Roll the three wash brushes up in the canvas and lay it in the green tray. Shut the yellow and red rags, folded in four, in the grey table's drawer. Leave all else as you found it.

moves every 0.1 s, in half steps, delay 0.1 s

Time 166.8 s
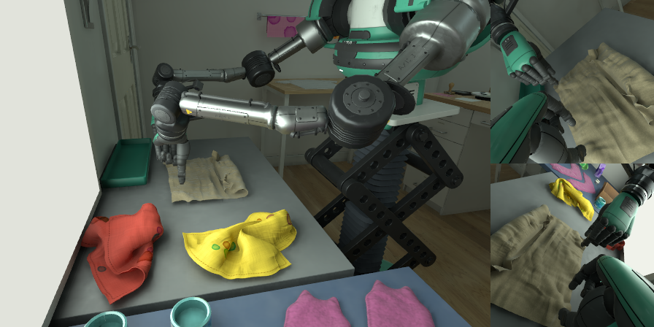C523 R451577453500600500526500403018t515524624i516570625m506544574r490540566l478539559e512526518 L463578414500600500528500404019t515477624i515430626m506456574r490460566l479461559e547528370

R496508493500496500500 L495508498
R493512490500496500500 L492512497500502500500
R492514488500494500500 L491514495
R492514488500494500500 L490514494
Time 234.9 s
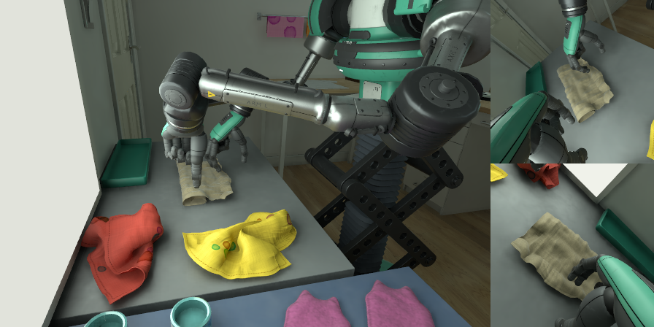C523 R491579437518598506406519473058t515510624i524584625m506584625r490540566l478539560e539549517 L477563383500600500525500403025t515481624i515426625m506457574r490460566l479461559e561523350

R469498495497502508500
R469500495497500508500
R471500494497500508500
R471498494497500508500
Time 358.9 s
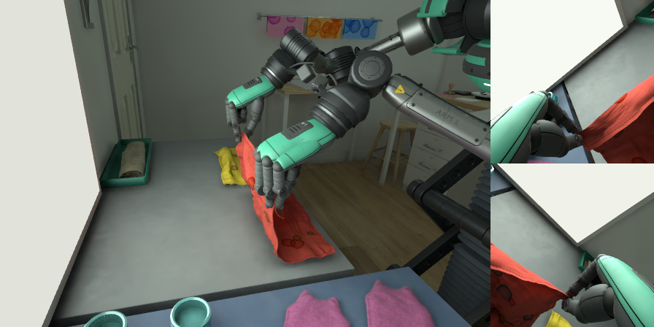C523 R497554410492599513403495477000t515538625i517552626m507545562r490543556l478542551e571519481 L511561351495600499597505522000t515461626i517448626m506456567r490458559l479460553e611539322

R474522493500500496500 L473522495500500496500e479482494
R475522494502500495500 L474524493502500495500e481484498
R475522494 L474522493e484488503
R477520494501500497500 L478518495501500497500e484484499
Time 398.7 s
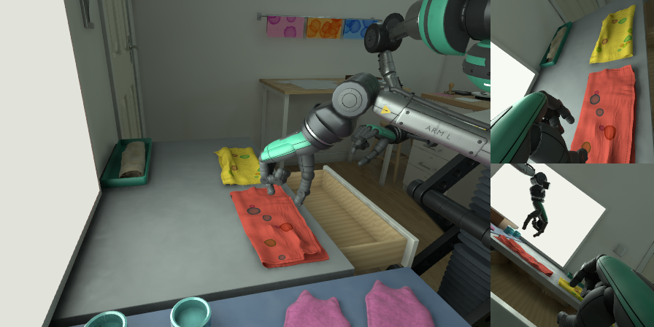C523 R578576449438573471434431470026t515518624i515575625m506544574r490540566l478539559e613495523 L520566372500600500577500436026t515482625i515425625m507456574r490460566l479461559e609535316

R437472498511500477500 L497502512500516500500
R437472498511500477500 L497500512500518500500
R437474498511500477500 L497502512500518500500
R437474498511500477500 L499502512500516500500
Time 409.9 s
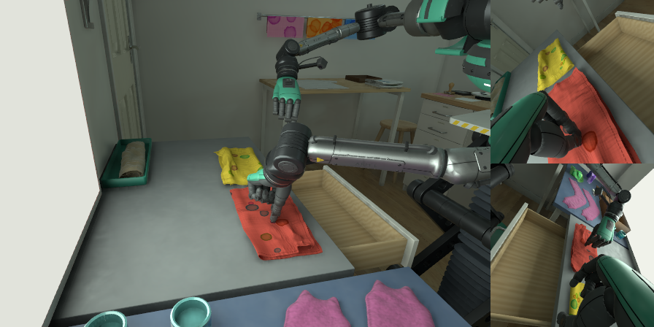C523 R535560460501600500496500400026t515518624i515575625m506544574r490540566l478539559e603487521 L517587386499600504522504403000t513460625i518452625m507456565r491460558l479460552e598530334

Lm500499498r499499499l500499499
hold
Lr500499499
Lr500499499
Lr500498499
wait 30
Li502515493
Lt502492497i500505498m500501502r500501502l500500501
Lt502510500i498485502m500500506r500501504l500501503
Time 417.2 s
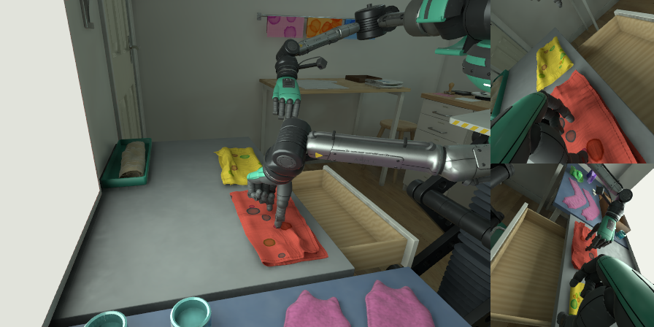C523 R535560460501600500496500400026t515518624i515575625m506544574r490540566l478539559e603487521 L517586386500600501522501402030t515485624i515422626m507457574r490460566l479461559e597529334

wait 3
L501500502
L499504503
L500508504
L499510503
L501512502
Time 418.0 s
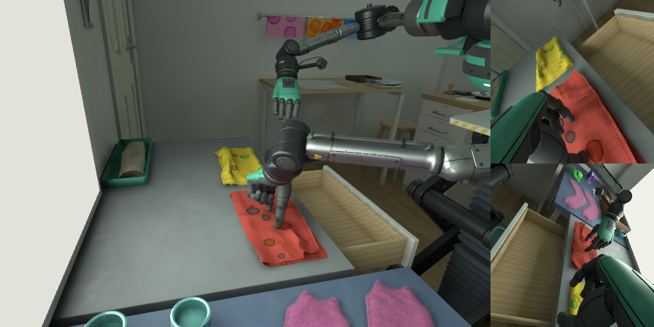C523 R535560460501600500496500400026t515518624i515575625m506544574r490540566l478539559e603487521 L517587387500600501522501402031t515486624i515422626m507457574r490460566l479461559e597529335

L502512499
hold
L501510497t500498501
L501508497i499498500
hold
Lt500498500
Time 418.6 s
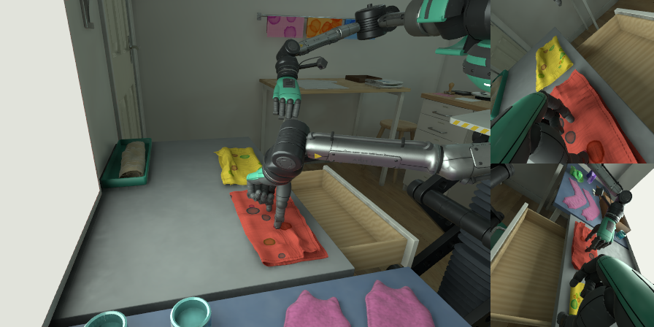C523 R535560460501600500496500400026t515518624i515575625m506544574r490540566l478539559e603487521 L517587387500600500522500402032t515485625i514421625m507457574r490460566l479461559e597529335

hold
Lt500498500
L502508499
hold
Lt500497500
L502508499497498499500i501500500
L502508499496500497500
hold
L502508499499500498500i501501500
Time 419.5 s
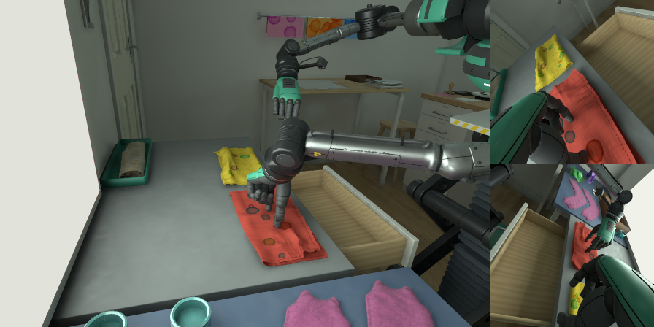C523 R535560460501600500496500400026t515518624i515575625m506544574r490540566l478539559e603487521 L517587387500600499522499402030t515484625i515421625m507457574r490460566l479461559e596528335

hold
Lt500499499
hold
Lt500500499
hold
Lt500502500
hold
L503508496500500500500t500501501
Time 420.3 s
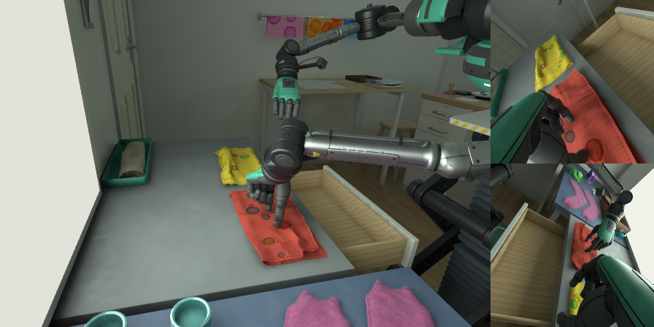C523 R535560460501600500496500400026t515518624i515575625m506544574r490540566l478539559e603487521 L517587387500600499522499403030t515484624i515422625m507457574r490460566l479461559e596529335

Lt500497501i500504501
L503510496t501491499i501509499r500500499
Lt502480496i502520496m500500497r500500497l500500498
Lt502472493i503528493l501500497
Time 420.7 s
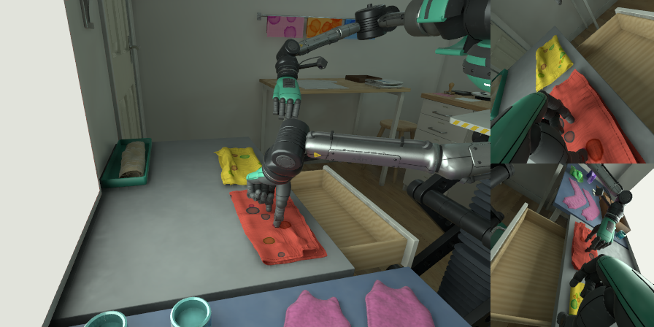C523 R535560460501600500496500400026t515518624i515575625m506544574r490540566l478539559e603487521 L517587387500600500522500403018t515477623i516430624m507457573r490460565l479461559e597529335

Lt502475493i503524493m500500497r500500497
Lt501485496i502514496m500500497r500500497l501499497
L502504499t500495500i500504500m500500497
L502506499t500500501i500500501m500500497r500500497l500500498
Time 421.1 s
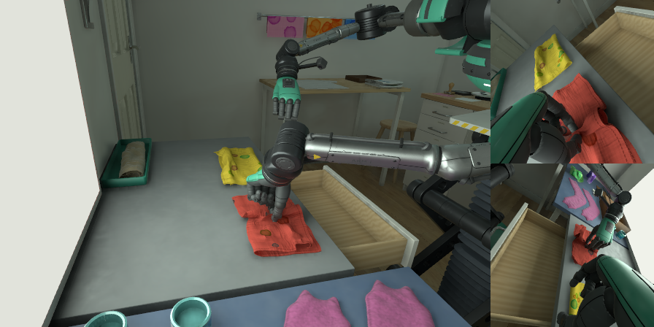C523 R535560460501600500496500400026t515518624i515575625m506544574r490540566l478539559e603487521 L517588387500600500522500403000t516462621i517445622m507457569r490460561l479460555e597529335

Lt499501502i499498502m500500497r500500497l500500498
Lt499502502i499497502m500500497l500500498
L501510497t499503502
L501510497t499506502i499494502m500500502r500500502l500500501
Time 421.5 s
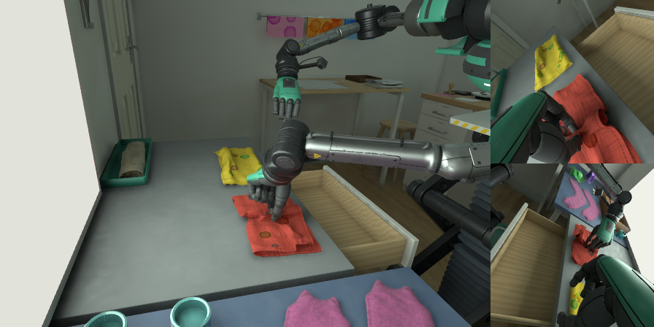C523 R535560460501600500496500400026t515518624i515575625m506544574r490540566l478539559e603487521 L517588387500600500522500403000t516462622i517444623m507456566r491460559l479460553e597529335

Lt499510502i498490502m500502504r500500504l500501504
L501510497t499511502i498489502m499500507r500501504l500501503
Lt499511502i498489502
L501510497t500511502i499490502r500500502l500500502
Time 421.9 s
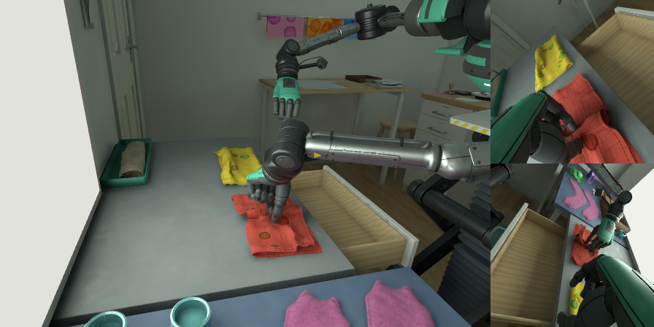C523 R535560460501600500496500400026t515518624i515575625m506544574r490540566l478539559e603487521 L517587387500600500522500403007t515469624i515437624m506457572r491461563l479461556e596529335

Lt500510501i499490502m500500502
L503510496i499491502m500500502r500500502
L502510495t500507501l500500502
Li499492502r499500502
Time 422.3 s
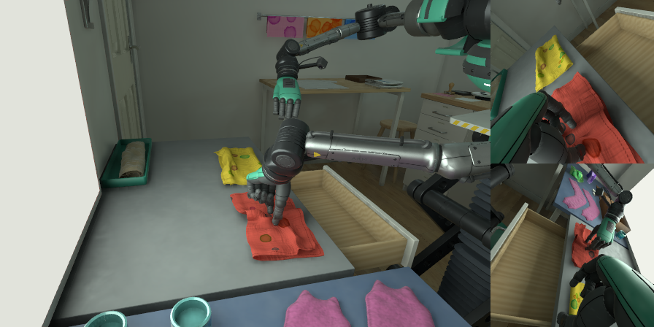C523 R535560460501600500496500400026t515518624i515575625m506544574r490540566l478539559e603487521 L517587387500600500522500403018t515478625i515433625m506457574r491461565l478461559e597529335

L501510497t501502500i499493501
Lt501500500
L502510499t501499500r500499500
Lt501496500i500501500
Lt501489498i501510498m500500498r500499498l501500499
Lt501482496i502517496m500500497r500500497l501500497
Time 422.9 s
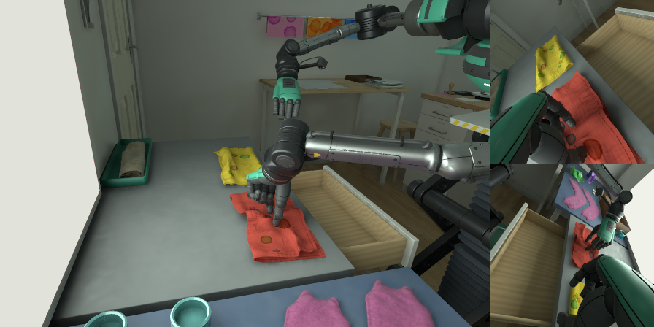C523 R535560460501600500496500400026t515518624i515575625m506544574r490540566l478539559e603487521 L517587387500600500522500403018t515477625i515432625m506457574r490460566l478461559e597529335

Lt501483495i502518495m500500497r500500497
Lt500491498i501509498m500500497r500500497
Lt500499500i500501500m500500497r500500497l501499497
Lt500501501i500499501m500500497
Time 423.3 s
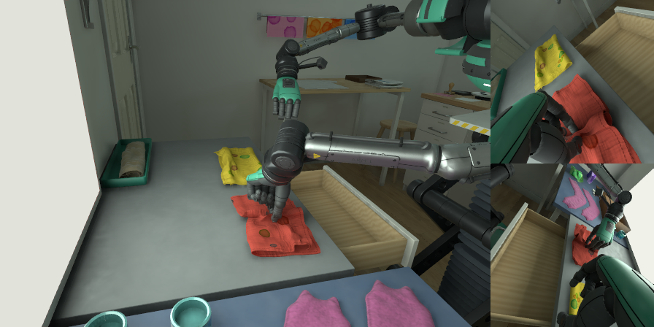C523 R535560460501600500496500400026t515518624i515575625m506544574r490540566l478539559e603487521 L517588387500600500522500403000t516464622i517445623m506457571r490460562l479461557e597529335

Lt500499500i500500501m500500497r500500497
Lt501493498i501506498m500500497r500499498l500499498
Lt501487496i502512496m500500497r500499498
Lt501486496i502512495m500500497r500499498l500500498
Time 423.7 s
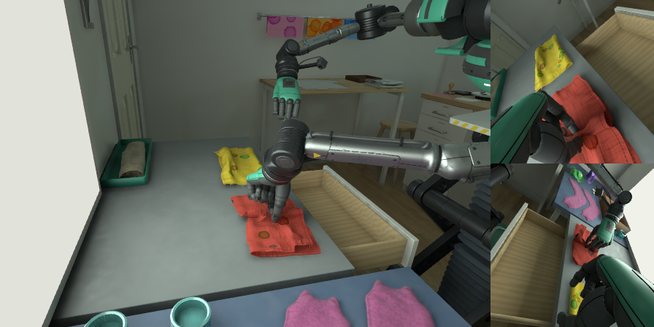C523 R535560460501600500496500400026t515518624i515575625m506544574r490540566l478539559e603487521 L517588387500600500522500403000t516464622i517446623m506456567r490459559l479460553e597529335

Li502512495m500500497r500499498l500499498
Lt501486495i502513495m500499498
Lt501486495m500499498r499499498
Lr499499499
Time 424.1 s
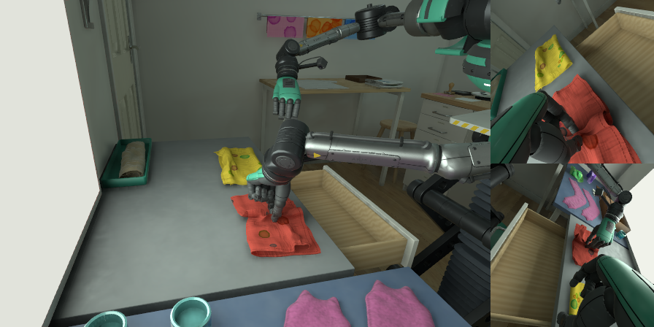C523 R535560460501600500496500400026t515518624i515575625m506544574r490540566l478539559e603487521 L517588387500600500522500403000t516463623i517446624m506455563r490458556l478458551e597529335

L501502497t501485495i502514494
L501496497r500499499
L501486497
L502476499i503515494
L502470499
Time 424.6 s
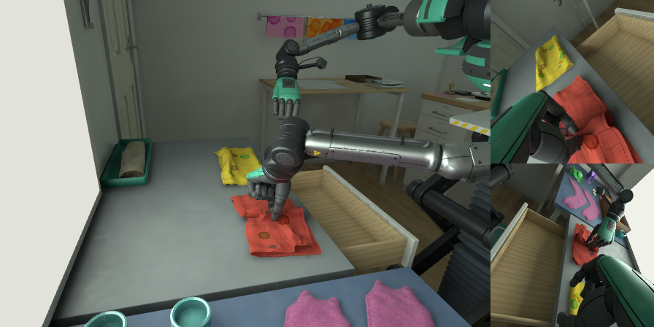C523 R535560460501600500496500400026t515518624i515575625m506544574r490540566l478539559e603487521 L517584387500600499522499403000t516462623i517446624m506455563r490457556l478458551e597529334

L500468500t502485495
L500466500t501484494i502516493
L500468500
L502468499
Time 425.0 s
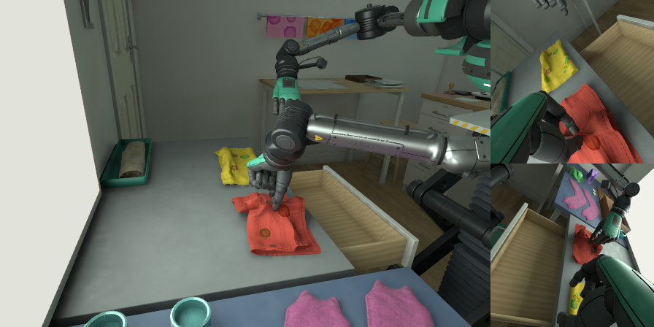C523 R535560460501600500496500400026t515518624i515575625m506544574r490540566l478539559e603487521 L517578387500600499522499403000t516462623i516446624m506455563r490457556l478458551e596528332

L502468499
L502468499
L502468499
L502468499
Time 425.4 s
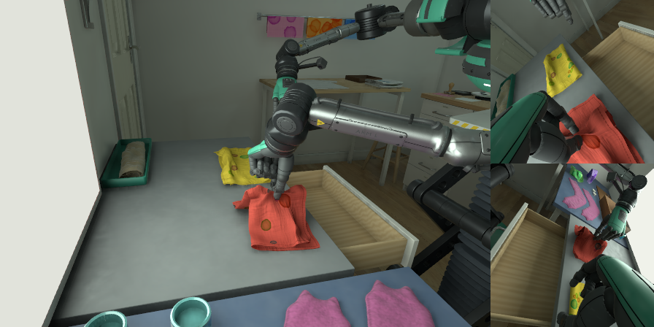C523 R535560460501600500496500400026t515518624i515575625m506544574r490540566l478539559e603487521 L517572386500600499522499403000t516462623i516446624m506455563r490457556l478458551e596527331

L502468499
L502468499
L502468499
L502468499
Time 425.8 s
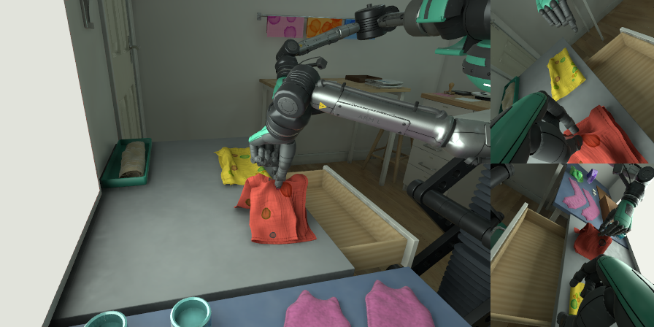C523 R535560460501600500496500400026t515518624i515575625m506544574r490540566l478539559e603487521 L518565386500600499522499403000t516462623i516446624m506455563r490457556l478458551e595526329

L502466499
L502466499
L502468499
L502468499
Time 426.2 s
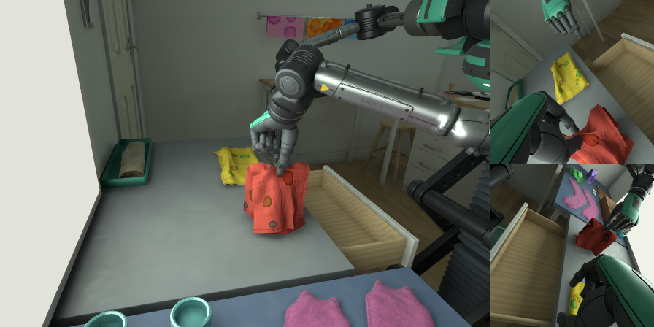C523 R535560460501600500496500400026t515518624i515575625m506544574r490540566l478539559e603487521 L518558386500600499522499403000t516462623i517446624m506455563r490457556l478458551e595524328

L501468497
L502468499
L502472499
L502480499
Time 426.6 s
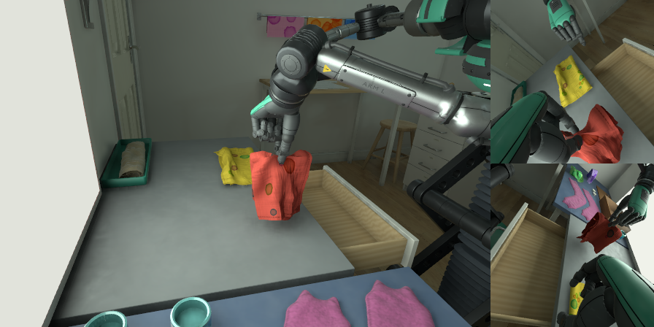C523 R535560460501600500496500400026t515518624i515575625m506544574r490540566l478539559e603487521 L518552386500600499522499403000t516462623i517446624m506455563r490457556l478458551e594522328

L502486499
hold
L500496500
hold
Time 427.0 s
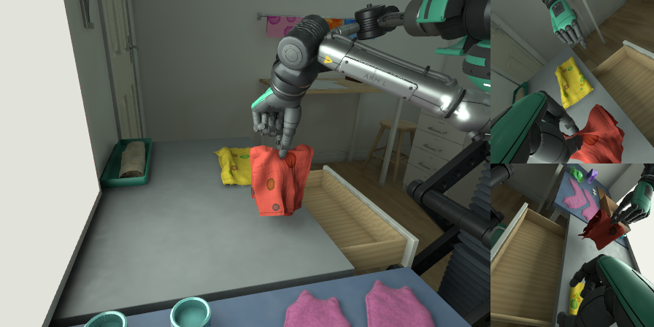C523 R535560460501600500496500400026t515518624i515575625m506544574r490540566l478539559e603487521 L519550386500600499522499403000t516462623i517446624m506455563r490457556l478458551e593522327

L500500500501500502500
hold
hold
hold
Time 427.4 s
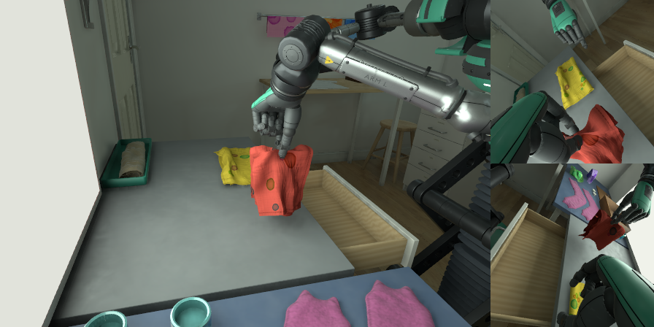C523 R535560460501600500496500400026t515518624i515575625m506544574r490540566l478539559e603487521 L518550386500600500522500403000t516462623i517446624m506455563r490457556l478458551e594522327

hold
hold
hold
hold
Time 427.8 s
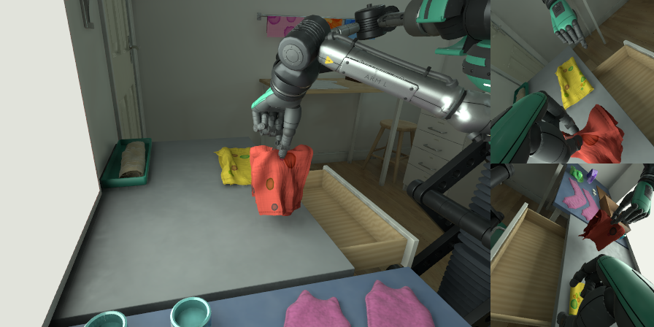C523 R535560460501600500496500400026t515518624i515575625m506544574r490540566l478539559e603487521 L518550386500600500522500403000t516462623i517446624m506455563r490457556l478458551e594522327

hold
hold
hold
hold
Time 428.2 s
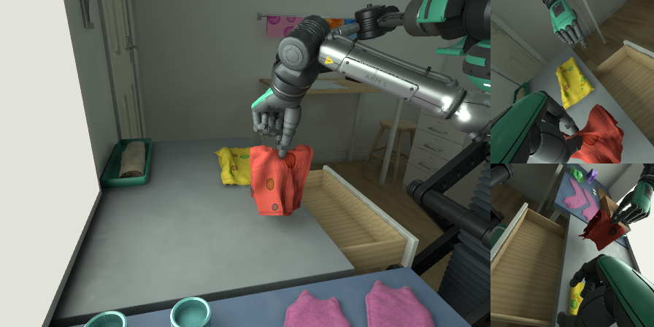C523 R535560460501600500496500400026t515518624i515575625m506544574r490540566l478539559e603487521 L518550386500600500522500403000t516462623i517446624m506455563r490457556l478458551e594522327

hold
hold
L504498500
L512498501497500499500
L523500502
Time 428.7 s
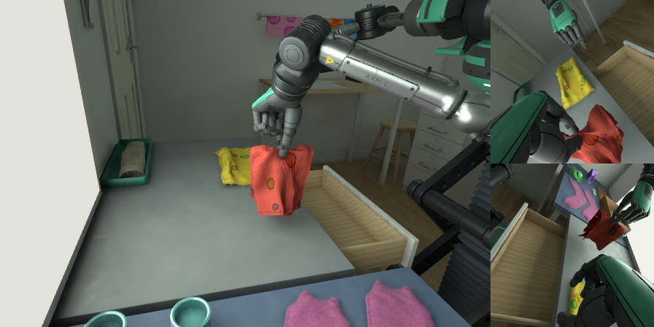C523 R535560460501600500496500400026t515518624i515575625m506544574r490540566l478539559e603487521 L519550386500600499523499403000t516462623i517446624m506455563r490457556l478458551e594522327

L530500503496500500500
L535500503495500498500
L535500503495500498500
L538500504496500497500
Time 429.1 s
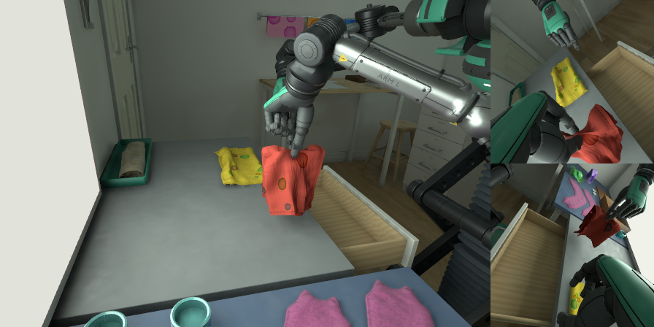C523 R535560460501600500496500400026t515518624i515575625m506544574r490540566l478539559e603487521 L526550386500600496523496403000t516462623i517446624m506455563r490457556l478458551e597525324

L538500504495500498500
L537500502495500498500
L536500505495500498500e510504484
L535500503495500498500
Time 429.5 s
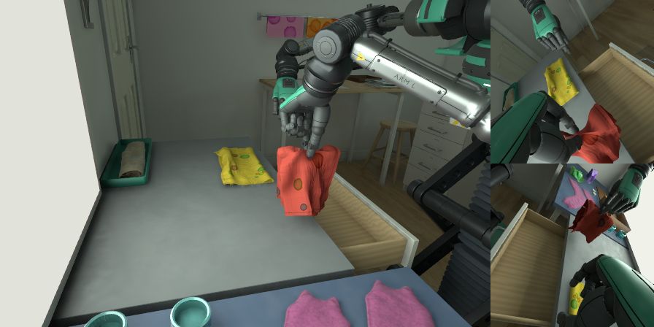C523 R535560460501600500496500400026t515518624i515575625m506544574r490540566l478539559e603487521 L534551387501600492523492403000t516462623i517446624m506455563r490457556l478458551e600527321

L535500503495500498500
L538502504495500498500
L538502504495500498500
L535502503495500498500
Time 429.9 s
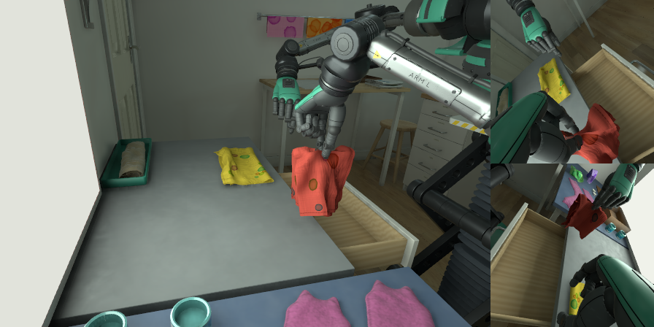C523 R535560460501600500496500400026t515518624i515575625m506544574r490540566l478539559e603487521 L542551388502599488523488403000t516462623i517446624m506455563r490457556l478458551e602529318

L534504501495500498500
L535508503492500497500
L535512503489500496500
L533512504489500496500
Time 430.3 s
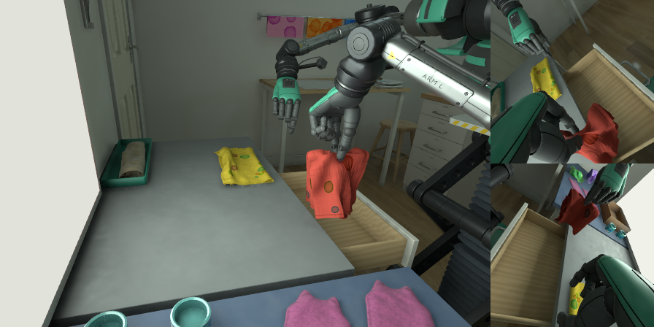C523 R535560460501600500496500400026t515518624i515575625m506544574r490540566l478539559e603487521 L549553388504598483523482404000t516462623i517446624m506455563r490457556l478458551e604530317

L532514502489500496500
L532514502489500496500
L532516502488500497500
L530518503488500497500
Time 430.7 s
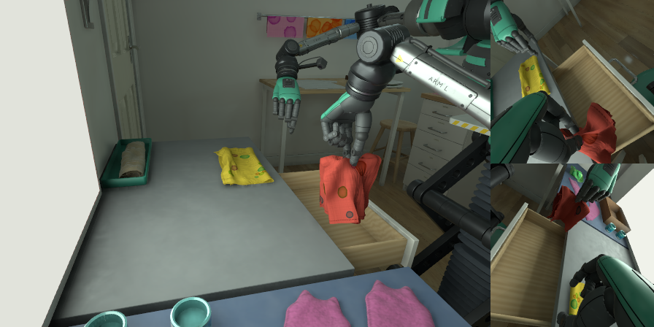C523 R535560460501600500496500400026t515518624i515575625m506544574r490540566l478539559e603487521 L556556388506597475522474406000t516463623i517446624m506455563r490457556l478458551e605531317

L528520502489500496500
L523522502489500496500
L520524504489500496500
L515526504490500498500
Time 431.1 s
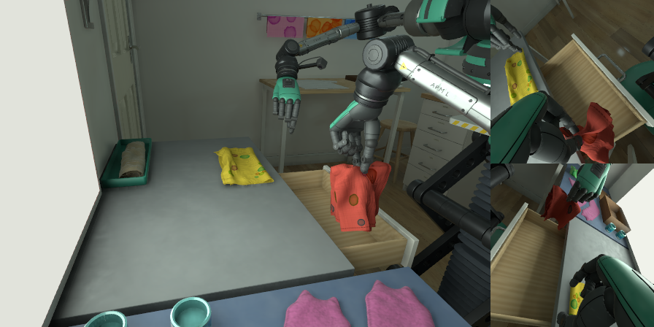C523 R535560460501600500496500400026t515518624i515575625m506544574r490540566l478539559e603487521 L561560388508594467522466408000t516463623i517447624m506455563r490457556l478458551e606532318

L511528504490500498500
L506530504492500497500
L503534505492502497500
L501534506493502499500
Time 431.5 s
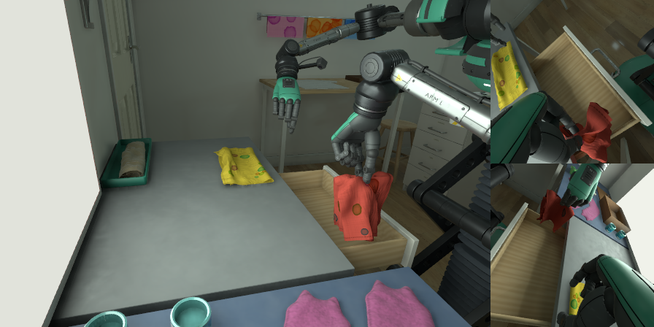C523 R535560460501600500496500400026t515518624i515575625m506544574r490540566l478539559e603487521 L562567389510592461521460411000t516463623i517447624m506455563r490457556l478458551e606533319

L498534505491500500500
L500534504493500499500
L500534504493500499500
L499524503495500498500
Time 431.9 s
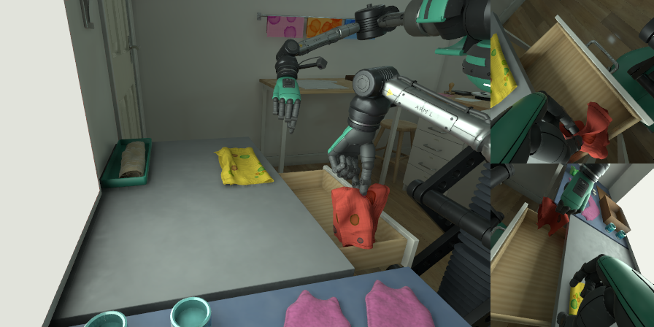C523 R535560460501600500496500400026t515518624i515575625m506544574r490540566l478539559e603487521 L562574390510589456520455413000t516463623i517447624m506455563r490457556l478458551e606534322

L499514503
L500506500498500501500
hold
hold
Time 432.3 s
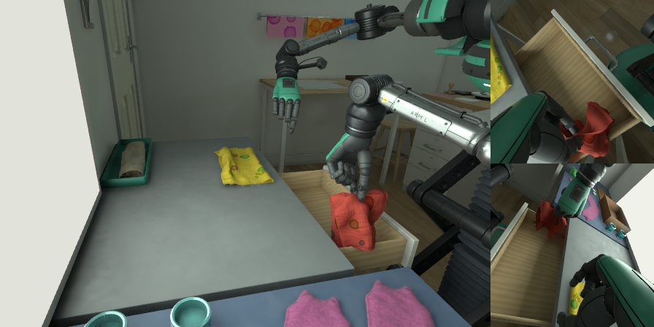C523 R535560460501600500496500400026t515518624i515575625m506544574r490540566l478539559e603487521 L562576390510588454520453414000t516463623i517447624m506455563r490457556l478458551e605535323

hold
hold
hold
hold
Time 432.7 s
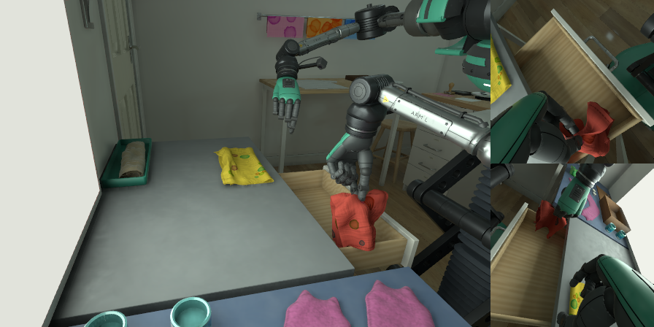C523 R535560460501600500496500400026t515518624i515575625m506544574r490540566l478539559e603487521 L562576390510588454520453414000t516463623i517447624m506455563r490457556l478458551e605535323

hold
L500500500
L501500502502500499500
L499502503504500500500
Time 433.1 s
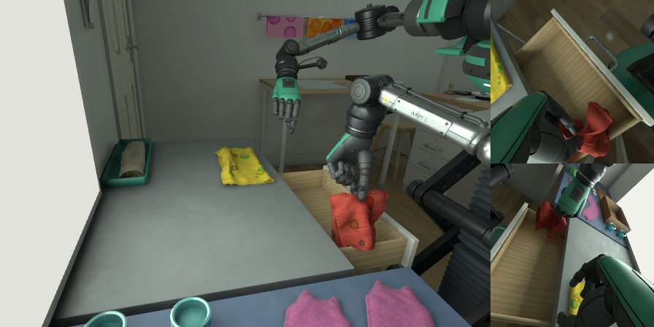C523 R535560460501600500496500400026t515518624i515575625m506544574r490540566l478539559e603487521 L562576390511588454520453414000t516463623i517447624m506455563r490457556l478458551e605535323

L498506505510500502500
L498510510515500504500
L497512512518500505500
L498514514521500506500
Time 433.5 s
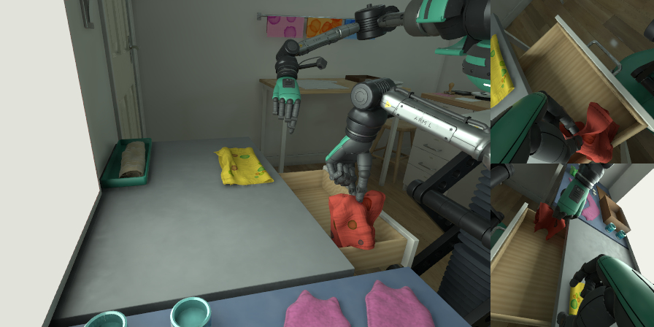C523 R535560460501600500496500400026t515518624i515575625m506544574r490540566l478539559e603487521 L562578392509593463521462410000t516463623i517447624m506455563r490457556l478458551e608536321

L496514515521500506500
L496514515521500506500
L497514517521500506500
L497514517521500506500
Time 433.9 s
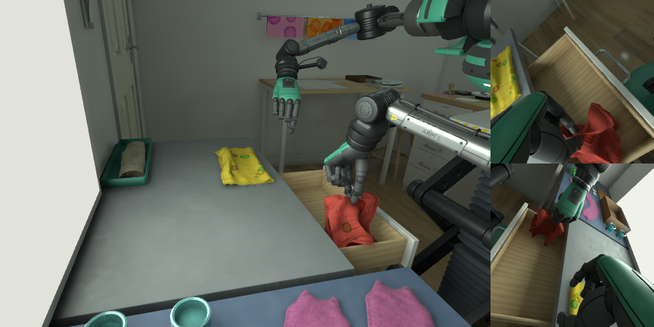C523 R535560460501600500496500400026t515518624i515575625m506544574r490540566l478539559e603487521 L561582397505598479522478405000t516463623i517447624m506455563r490457556l478458551e613539319

L497512517521500506500
L497512517522500505500
L495514518522500505500
L494516516521500506500
